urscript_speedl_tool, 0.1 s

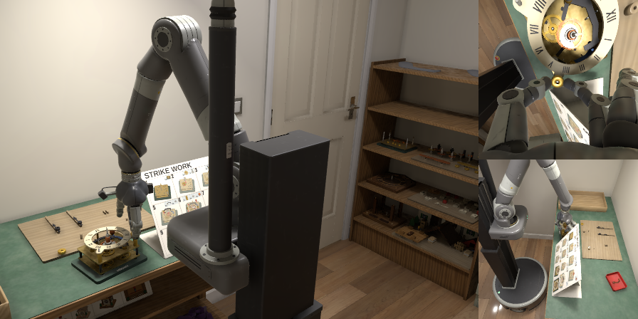R -320 723 1282, 0 100 0, -38 0 93, 21, tips 0 -25 176, 30 114 166, 0 20 178, -30 114 166. Base. Camera 842, 1 35 94, 100 -3 0

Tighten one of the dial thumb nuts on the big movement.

speedl(in_tool([0.003, 0.001, -0.006, 0.00, 0.00, -1.33]), a=5)
rq_move(213)
set_thumb([0.000, -0.018, 0.000])
set_index([0.000, 0.000, 0.000])
set_middle([0.000, 0.014, 0.001])
set_ring([0.000, 0.000, 0.000])
set_base([0.000, 0.000, 0.00])
